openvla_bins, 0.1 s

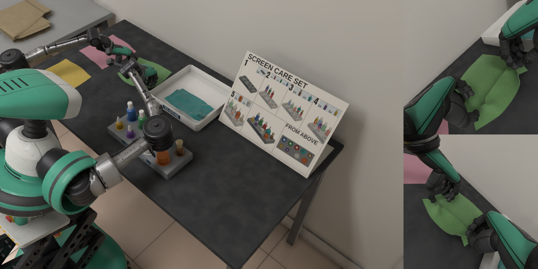R -249 -218 1649, -4 57 82, 40 -74 54, 0, tips 15 50 120, 22 57 124, 5 56 124, -13 53 122, -27 56 109. L -338 -298 1738, 6 71 70, -84 41 -35, 34, tips 15 -24 124, 21 -73 126, 4 -74 125, -12 -68 122, -28 -70 109. Base. Camera 1124, 1 -66 -75

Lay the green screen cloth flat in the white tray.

128 128 128 128 128 128 0 128 128 128 128 128 128 128 128 128 128 128 128 128 128 128 128 128 128 128 128 128 108 128 129 128 128 127 128 128 126 128 128 125 128 128 125 128 128 128 128
